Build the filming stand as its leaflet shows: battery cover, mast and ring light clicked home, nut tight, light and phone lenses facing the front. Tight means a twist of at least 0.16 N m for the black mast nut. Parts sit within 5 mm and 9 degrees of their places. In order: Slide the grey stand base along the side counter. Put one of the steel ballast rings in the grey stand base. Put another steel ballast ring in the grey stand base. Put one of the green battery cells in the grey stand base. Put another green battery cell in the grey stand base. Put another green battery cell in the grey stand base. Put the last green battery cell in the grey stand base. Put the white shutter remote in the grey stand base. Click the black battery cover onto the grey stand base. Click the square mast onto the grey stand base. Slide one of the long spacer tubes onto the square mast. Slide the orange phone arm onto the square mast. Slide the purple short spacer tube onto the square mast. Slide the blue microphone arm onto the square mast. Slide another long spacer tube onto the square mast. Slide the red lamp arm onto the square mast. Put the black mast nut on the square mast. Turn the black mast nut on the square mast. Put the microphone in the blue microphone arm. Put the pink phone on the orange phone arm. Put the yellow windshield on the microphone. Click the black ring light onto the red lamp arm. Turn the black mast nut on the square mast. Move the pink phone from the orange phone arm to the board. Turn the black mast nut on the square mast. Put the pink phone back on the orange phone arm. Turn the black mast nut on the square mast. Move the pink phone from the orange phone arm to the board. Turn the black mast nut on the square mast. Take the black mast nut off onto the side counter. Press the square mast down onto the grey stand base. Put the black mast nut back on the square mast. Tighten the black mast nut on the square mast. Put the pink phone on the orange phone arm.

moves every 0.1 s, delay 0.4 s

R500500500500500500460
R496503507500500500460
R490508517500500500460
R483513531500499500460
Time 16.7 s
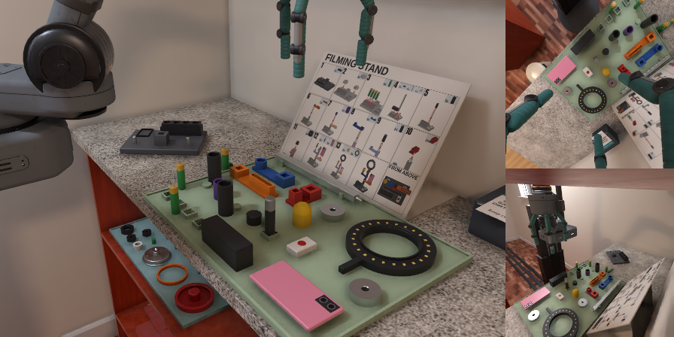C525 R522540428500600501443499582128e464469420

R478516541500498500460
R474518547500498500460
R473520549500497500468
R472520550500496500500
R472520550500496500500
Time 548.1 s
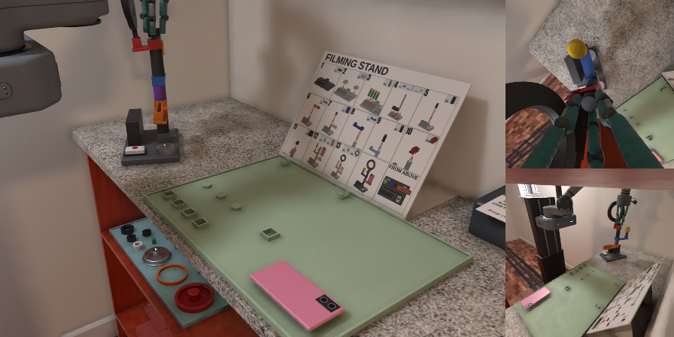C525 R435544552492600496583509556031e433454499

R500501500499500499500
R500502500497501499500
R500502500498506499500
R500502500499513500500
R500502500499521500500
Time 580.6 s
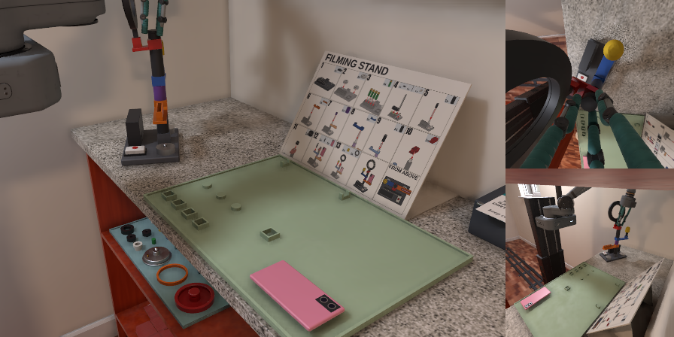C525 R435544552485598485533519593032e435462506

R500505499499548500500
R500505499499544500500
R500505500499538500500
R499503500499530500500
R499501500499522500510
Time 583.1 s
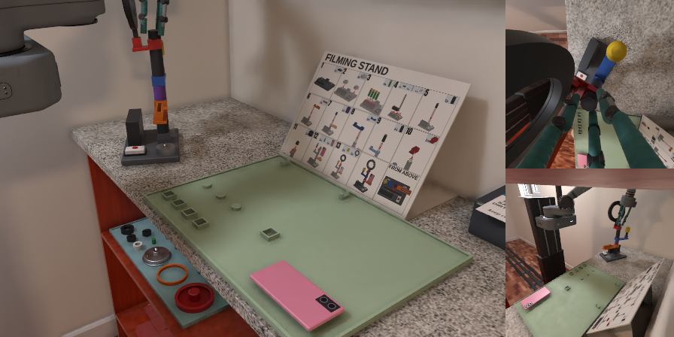C525 R435544552488598483516519597038e433463508

hold
hold
hold
hold
hold
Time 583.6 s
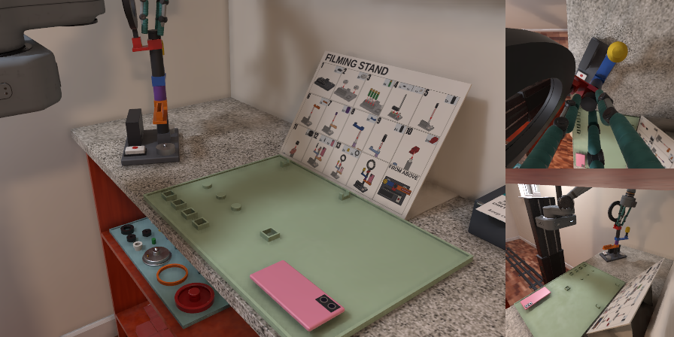C525 R435544552488598483516519597032e433463508

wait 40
R500500500500502500500
R500502500500508500500
R500503500500516500500
R501504500500526500500
R501505499500535500500e511497487
R501505499500542500500
R500505499500546500500
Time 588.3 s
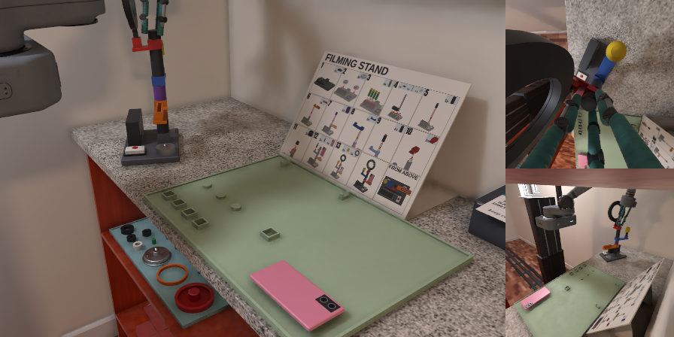C525 R435544552486598484524519595032e435462507

R500505499499548500500
R500505499499548500500
R500505499499544500500
R499505499499539500500
R499503500499530500500
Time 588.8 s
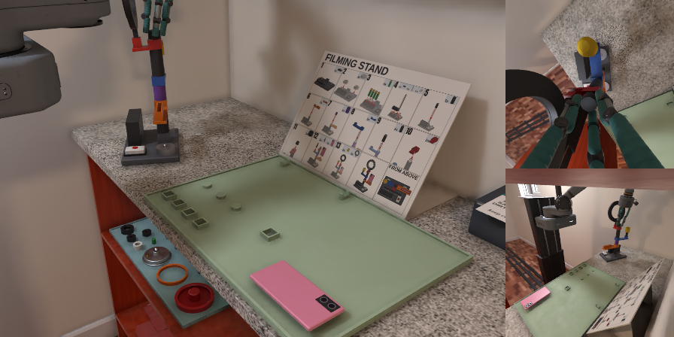C525 R435544552479598497581519555032e439457498

R499502500499522500500
R499502500500512500500
hold
hold
hold
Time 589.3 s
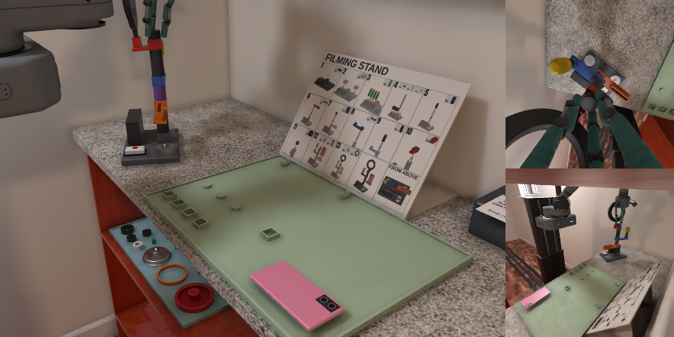C525 R435544551482598511598519490032e438451489

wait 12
R499501501499500500510
R499501501499500500506
hold
hold
R501500499
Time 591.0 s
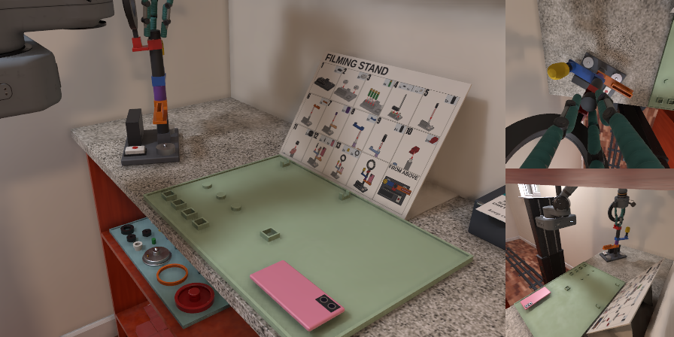C525 R435544551482598512597519483033e438451489

R501500500500492500500
R500499501500479500500
R500500501500466500500
R500500501500456500500
R500500501500451500500
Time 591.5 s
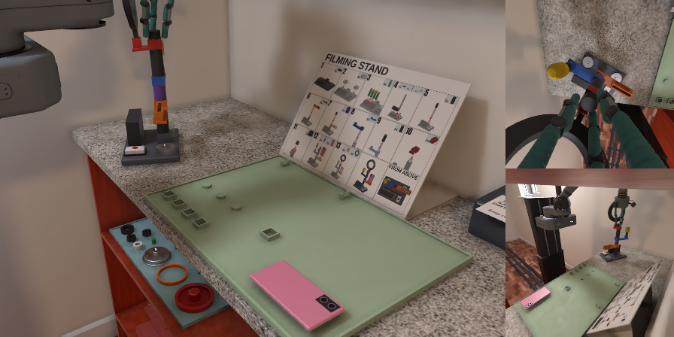C525 R435545551482598510598519492038e438451490

R499501501500450500500
R499501501500450500500
R499501501500450500500
R499500501499456500500
R499500501499465500500
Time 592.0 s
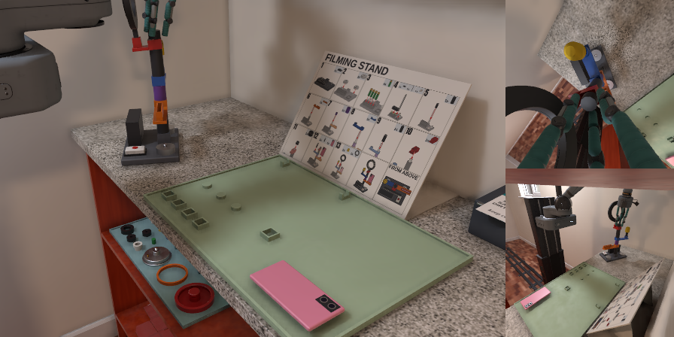C525 R435544552480598493571519568038e438458500

R500501500500478500500
R501501500500491500487
hold
hold
R500500500
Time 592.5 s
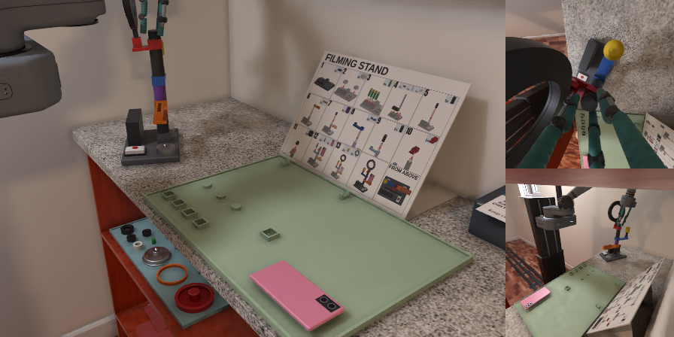C525 R435545552487598483518520596038e434463508

hold
hold
hold
hold
hold
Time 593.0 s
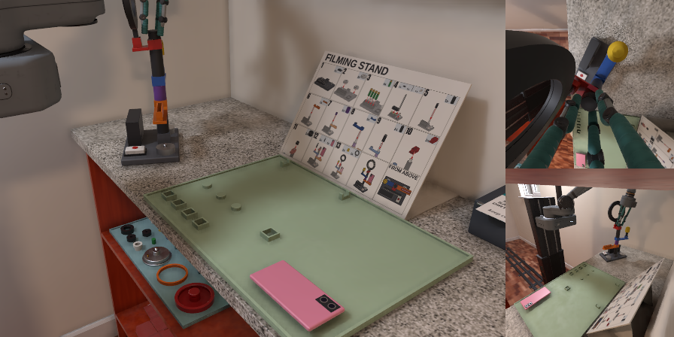C525 R435544552487598482517520597032e434463508

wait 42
R500501500500506500500
R500502500500514500500
R501503500500523500500
R501504500500532500500e510497487
R501504500500540499500
R501504499500545499500
R501504499500548500500
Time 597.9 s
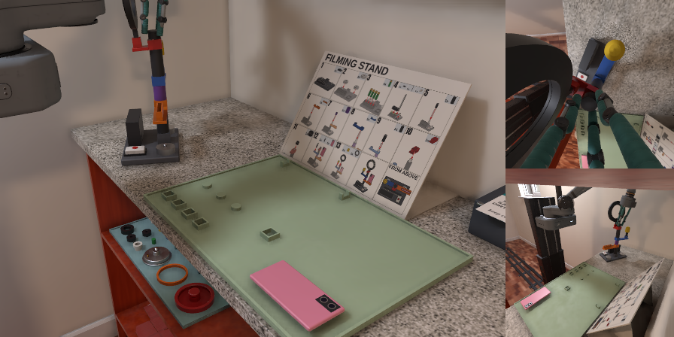C525 R435544552485598484530520593032e435462507

R500504499500548500500
R500504500500545500500
R500504500500541500500
R500503500499533500500
R500502500499524500510
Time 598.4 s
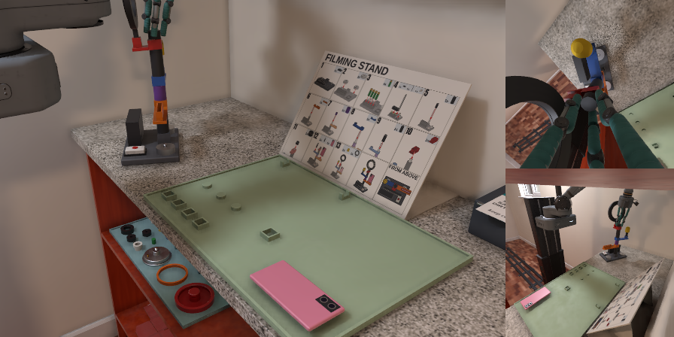C525 R435545552479598500588519544032e439456496

R500501500500515500507
hold
hold
hold
R499500500499491500500
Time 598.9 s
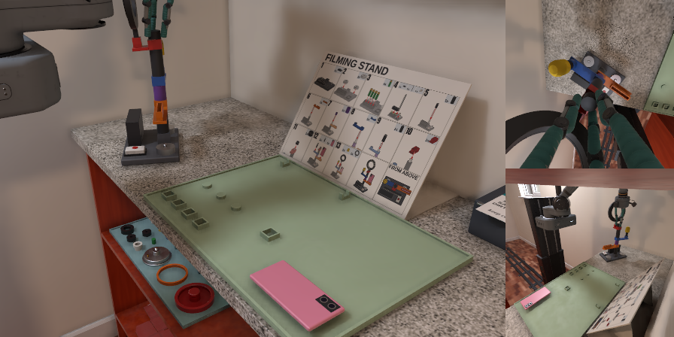C525 R435545551483598512597519484038e438451489

R500499501499479500500
R501500502500466500500
R500501501500456500500
R499500501500451500500
R499500502500450500500
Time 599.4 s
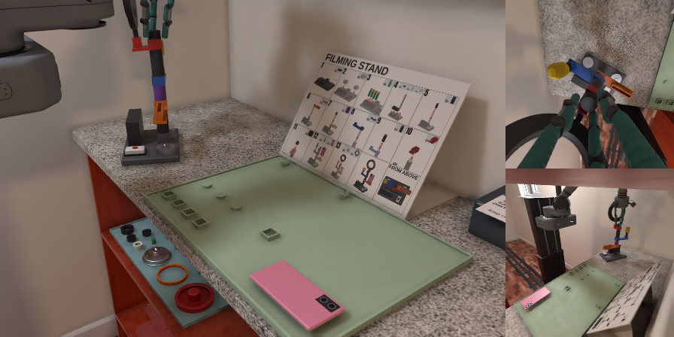C525 R435545551482598510598519492039e438452491

R499501501499450500500
R500501501499450500500
R500500501500456500500
R499500500500465500500
R499500500500478500500
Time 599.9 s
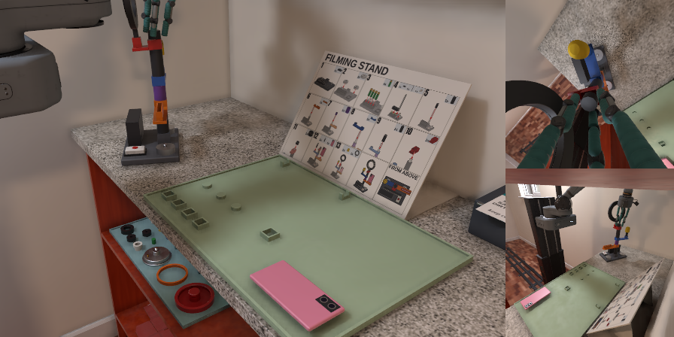C525 R435544552480598493571519568039e437460502

R500500500500491500486
hold
hold
hold
hold
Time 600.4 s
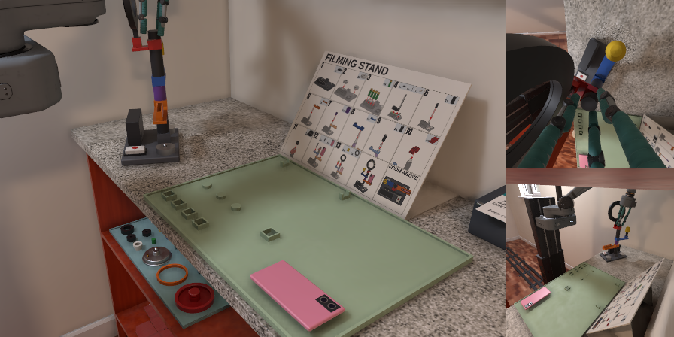C525 R435544552488598483517519597039e434463508

hold
hold
hold
R500501501500500500504
R500501501500506500500
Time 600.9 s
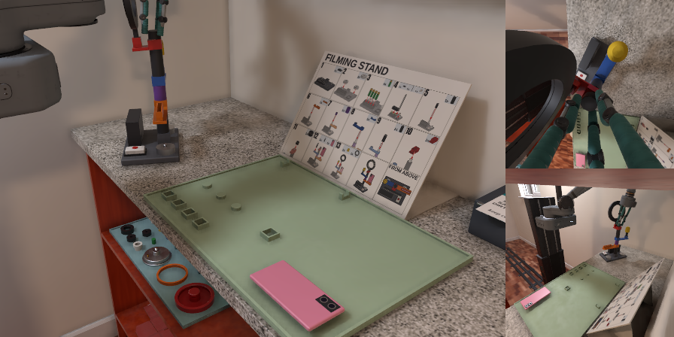C525 R435544552488598483517519597032e434463508

R501503501500514500500
R501503500500524500500e509500492
R501504500500532500500
R501505500500539500500
R501505500500545500500
R501505500500548499500
R501505500499549500500
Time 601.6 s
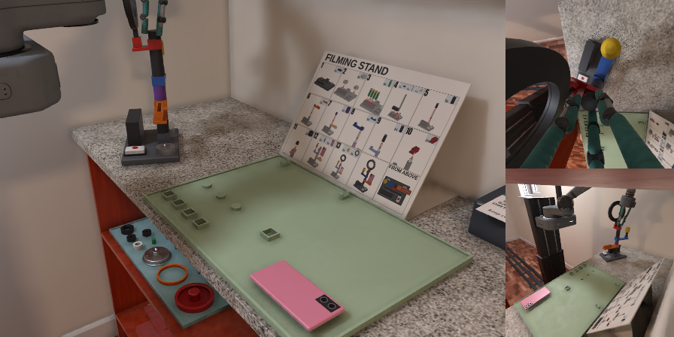C525 R435544552484598486541519589031e437462505

R501505500499546500500
R501504500499541500500
R500503500499533500500
R500502500499525500500
R500502500499515500500
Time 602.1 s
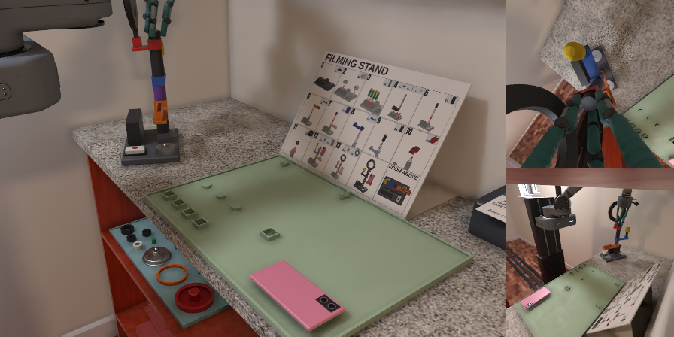C525 R435545552479598505596519521031e439455494

hold
hold
R501501500499500500510
R501501500499500500507
hold
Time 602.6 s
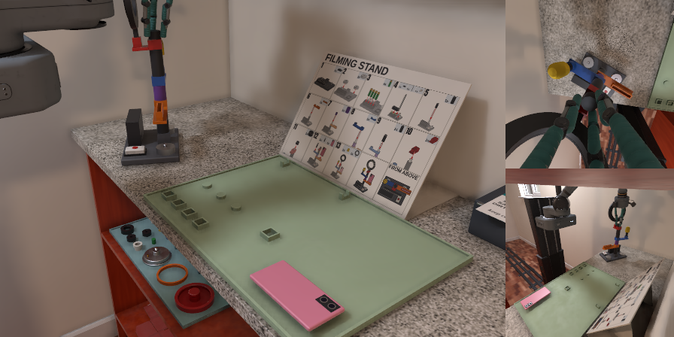C525 R435545551483598512597519483031e438451489

hold
R499500500
R499500500500491500500
R500500501500479500500
R500500501500467501500
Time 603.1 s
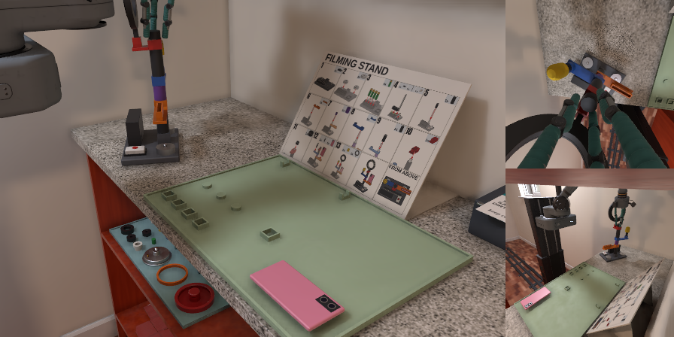C525 R436545551483598512597519483038e438451489

R500500501500457501500
R500500501500451500500
R500501501500449500500
R499501501499450500500
R499501501499450500500
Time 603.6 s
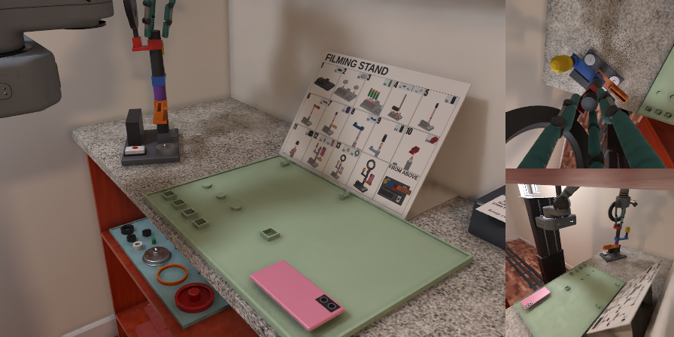C525 R435545552479598505596519519038e439455495

R499500501500456500500
R499500501500465500500
R500500500500478500500
R500501500500491500488
hold
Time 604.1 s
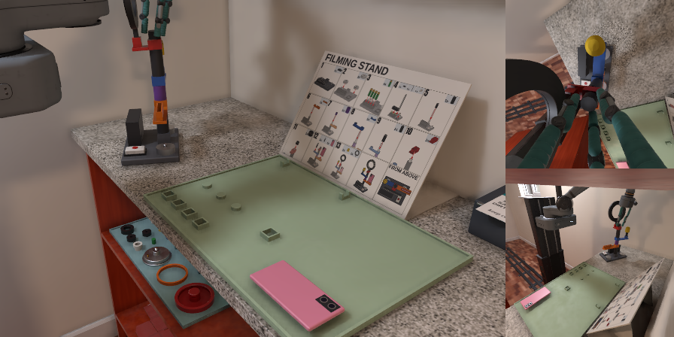C525 R435545552483598486542520589038e435462507

hold
hold
hold
hold
hold
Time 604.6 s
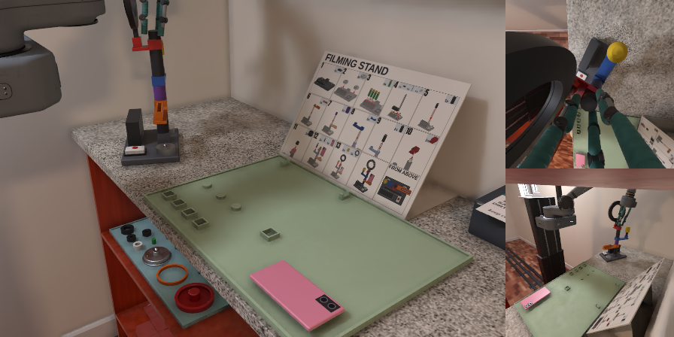C525 R435545552487598482516520597034e434463509

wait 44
R501501500500506500500
R501502500500514500500
R501502499500523500500
R501503499500532499500e510498487
R501503499500540499500
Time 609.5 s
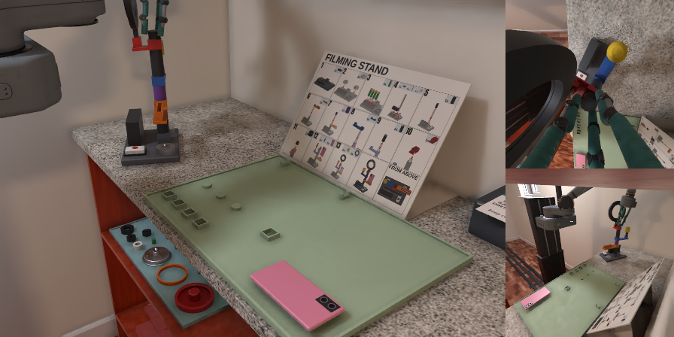C525 R435545552487598483518520596033e434463508

R501503499500545500500
R500504499500548500500
R500504499500548500500
R500504499500545500500
R500503499500541500500
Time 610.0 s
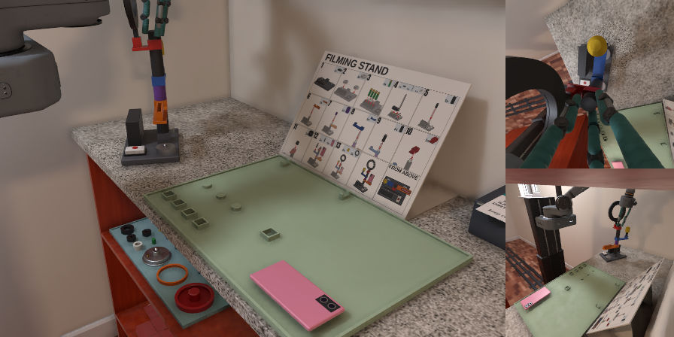C525 R435545552481598492566519572033e439460501

R499503500500533500504
R499501500500525500510
R500501500500515500506
hold
R500499500500492500500
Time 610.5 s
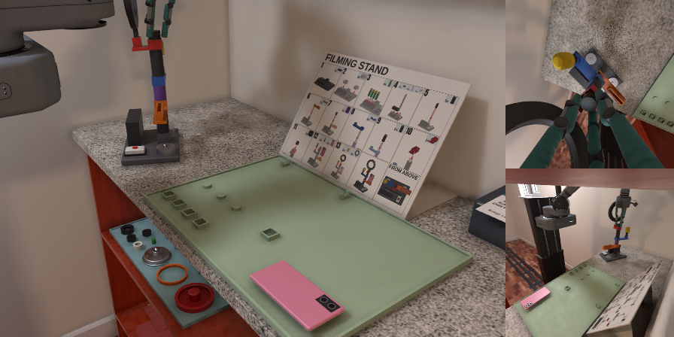C525 R435545551481598509598519501032e439453490

R500499501499479500500
R500499502499466500500
R500500502500456501500
R500501501500451501500
R500501501500450500500
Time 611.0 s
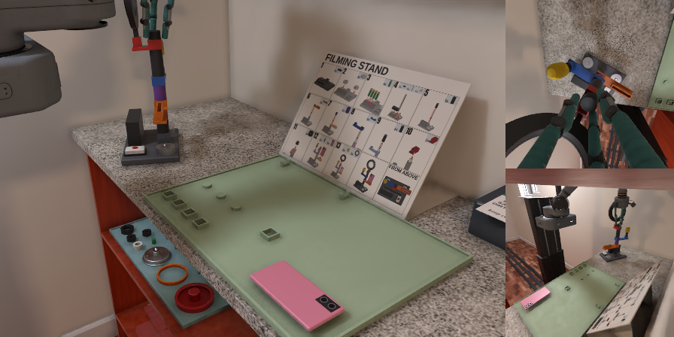C525 R435545551482598509598519497038e439453490

R499500501500450500500
R498500501500450500500
R499501501499456500500
R500501500499464500500
R500500500500478500500
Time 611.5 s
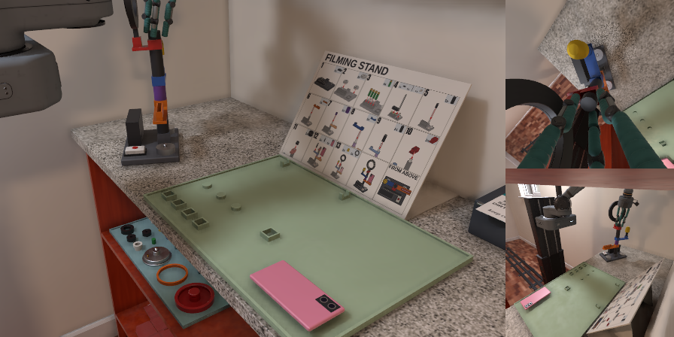C525 R436545552480598493571519568038e438460502

R500500500500491500488
hold
hold
hold
hold
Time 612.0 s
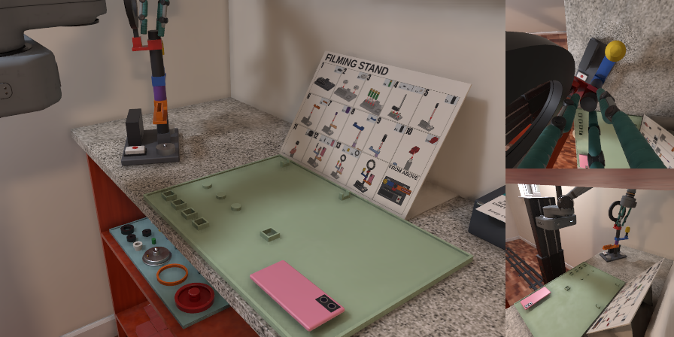C525 R435545552487598482517520597038e434464508

hold
hold
R501501501500506499500
R501502501500514499500
R501503500501524499500
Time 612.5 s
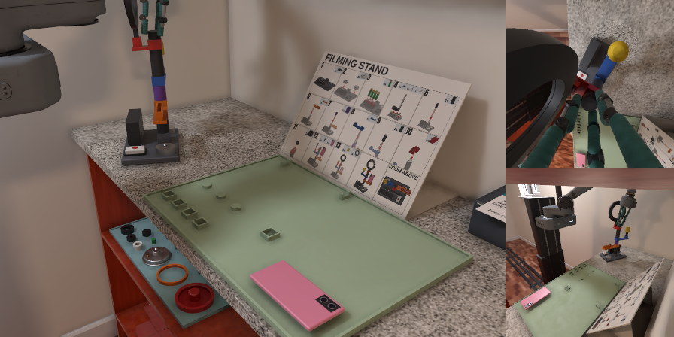C525 R435545552487598482516520597032e434464509

R501504500500532499500
R501504500500540500500
R501504500500545500500
R501504499500548500500e508490477
R501504499500549500500
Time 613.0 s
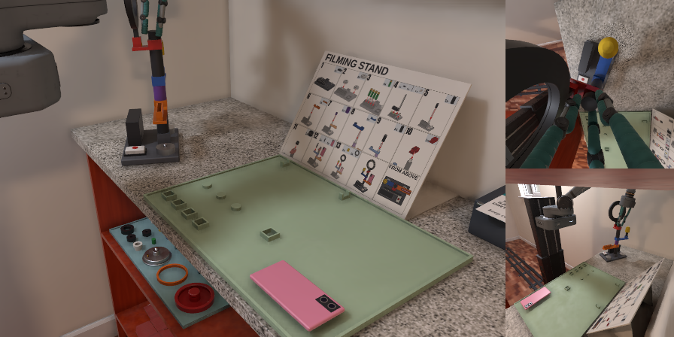C525 R435545552483598487547519586032e436462505

R501504499500546500500
R500504500499541500500
R500503500499533500500
R500502500499525501500
R500501500499515501500
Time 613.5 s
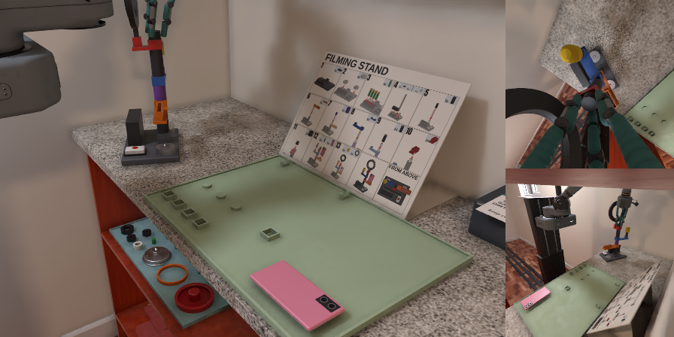C525 R435545552480598507597519514032e439455493

hold
hold
R500501500500500500510
R500501500500500500507
hold
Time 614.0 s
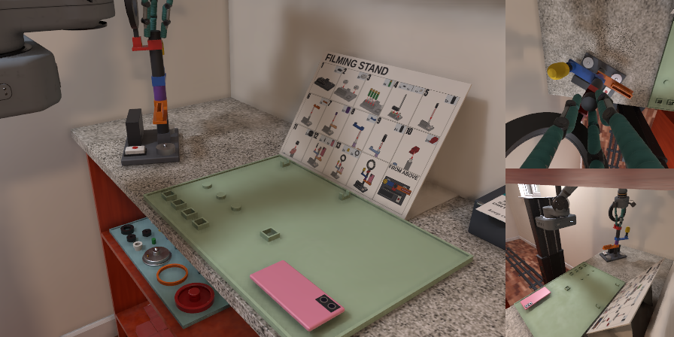C525 R435545551483598512597519483032e438452489

hold
R500500500
R500500500500494500500
R500499500500485500500
R500499501499473500500
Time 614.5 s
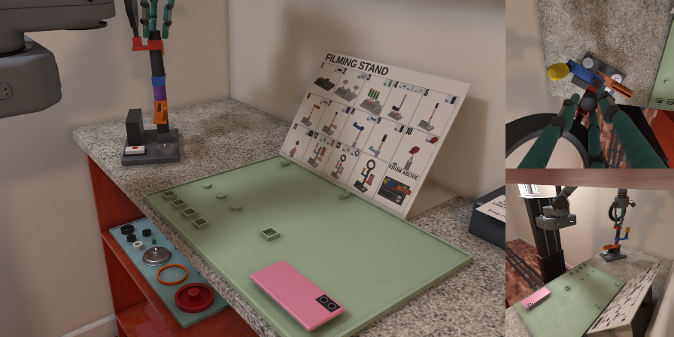C525 R435545551483598512597519483039e438452489

R500500501499463500500
R500501501499458500500
R500501501500458501500
R500500501500463501500
R500500501500472500500
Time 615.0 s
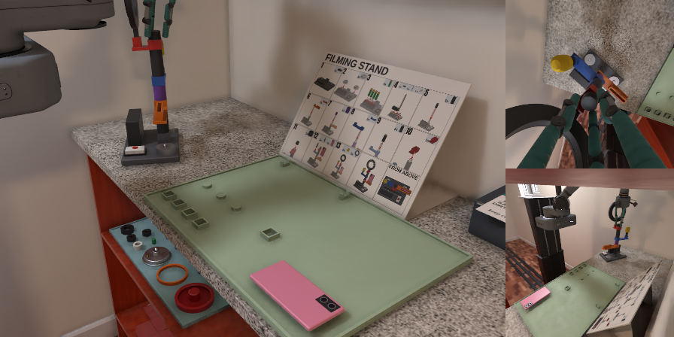C525 R435545552480598505596519520039e439455493

R500500500500483500500
R500501500500494500488
R500500500
hold
hold
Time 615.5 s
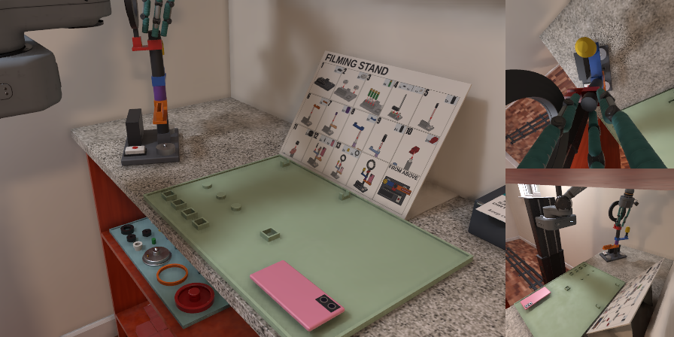C525 R435545552480598492569520570039e438460502

hold
hold
hold
R500500500500499500505
hold
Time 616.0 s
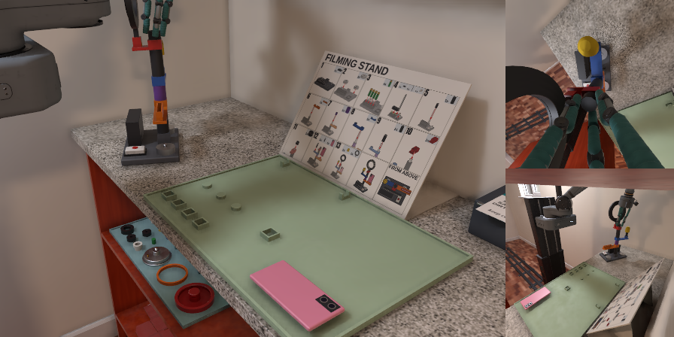C525 R435545552480598492568520570032e438460502

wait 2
R501501501500506500500
R501501500500514500500
R501502500501524499500
R501503500500534499500e504493482
R501503500500541500500
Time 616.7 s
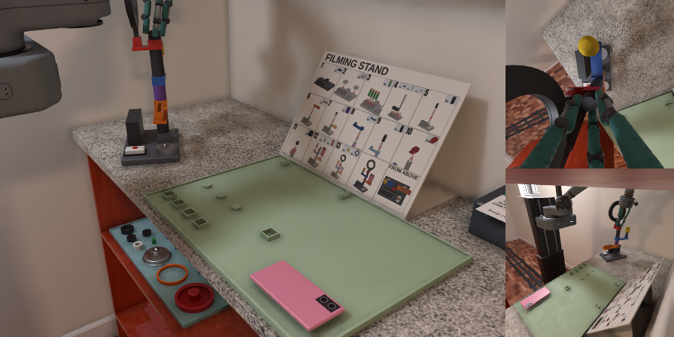C525 R435545552480598492568520570032e438460502

R501503500500545500500
R500502500500540500500
R500501500499531500510
R501501500499519501507
hold
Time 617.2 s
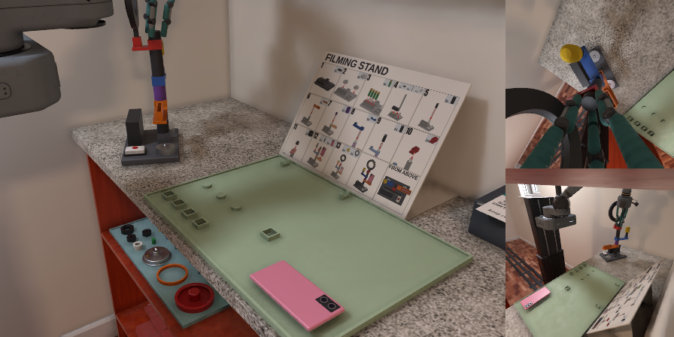C525 R435545551480598507597519513031e439455492

hold
hold
R499499500500493500500
R499499501500484500500
R500500501500473500500
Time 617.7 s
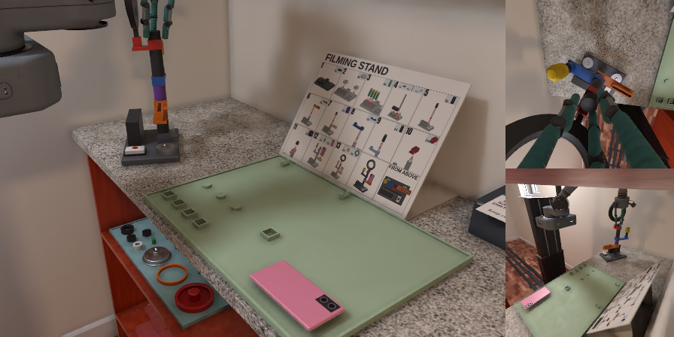C525 R436545551483598512597519483038e439452488

R501501501500463500500
R500501501500458500500
R500501501499458500500
R499500501499464500500
R499500501500472500500
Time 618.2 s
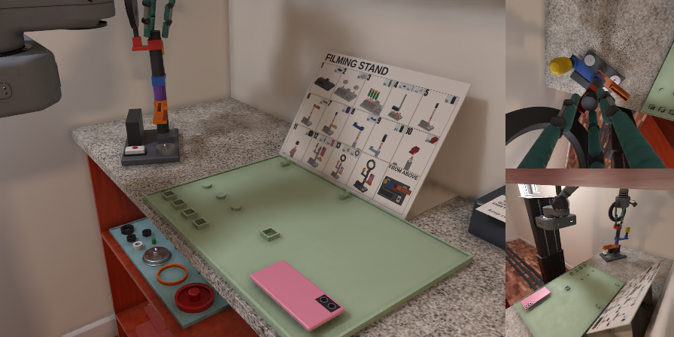C525 R435545552479598505596519520038e440455493

R500500500500483500500
R501500499500493500488
R501500500
hold
hold
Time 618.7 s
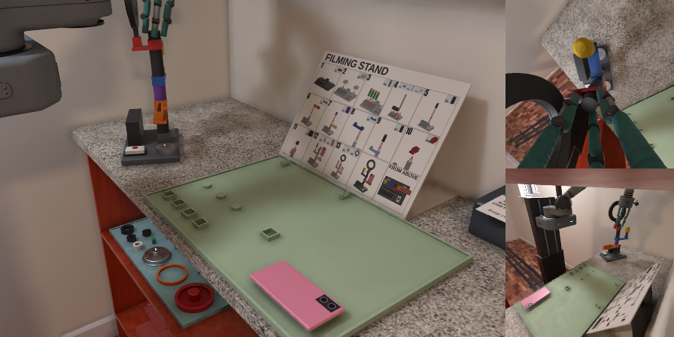C525 R435545552480598493570520569038e438460502

hold
hold
R500500500500500500505
hold
hold
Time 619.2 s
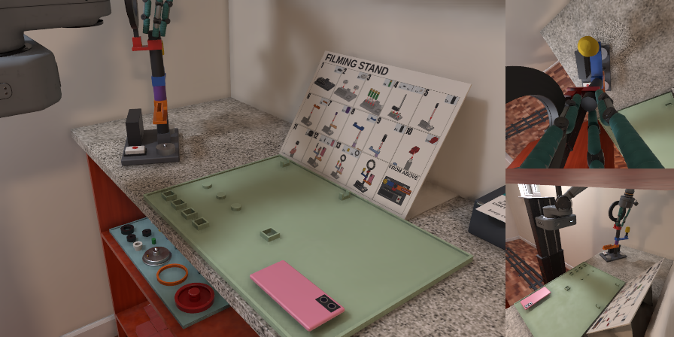C525 R435545552480598492568520571032e438460502

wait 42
R500501500500506500500
R500501500500513500500
R500502500500524500500
R500503499500534499500
R500503499500541499500
R500503499500545500500
R500502500500541500500e499491481
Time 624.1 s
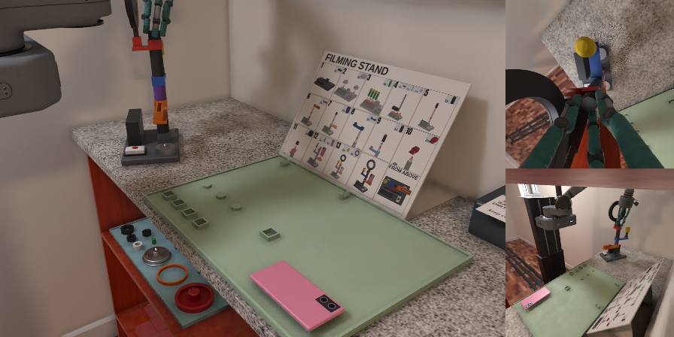C525 R435545552479598495577520561032e439459499

R500501500499531500500
R500501500499518500500
hold
hold
R500501500500500501510
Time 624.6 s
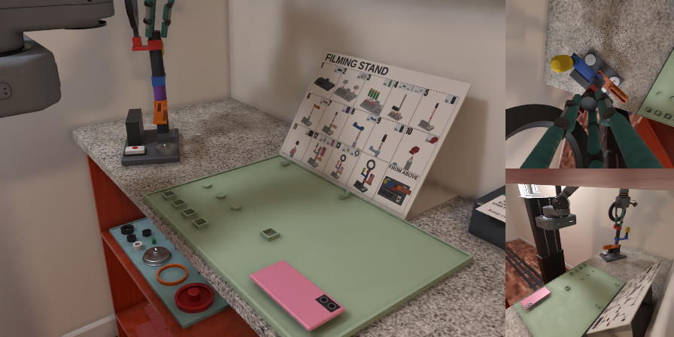C525 R435545551482598511598519494032e439453489

R500501500500500500507
hold
hold
hold
R500499500500494500500
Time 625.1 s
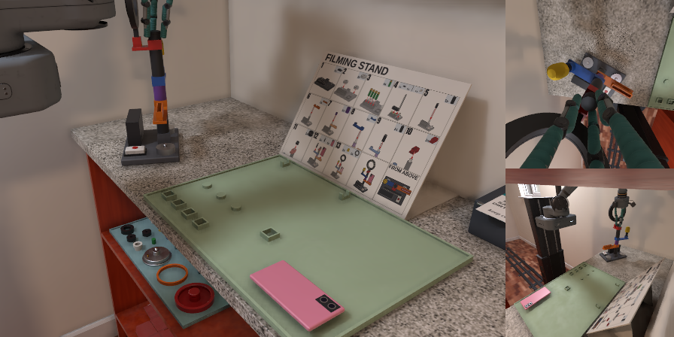C525 R435545551483598512597519483033e439452488

R501499500500485501500
R501500501499473501500
R500501502499463500500
R499501502500458500500
R500500501500458500500
